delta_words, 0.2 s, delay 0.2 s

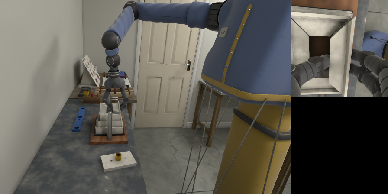R -128 412 980, 10 99 2, 98 -10 19, 28, tips 0 -25 175, 15 25 177, -15 25 178. Camera 551, 3 33 94, 100 -9 0

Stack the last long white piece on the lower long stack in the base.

R left 1 down 17 tipaway 0 close 15t500524490i500481493m500480493
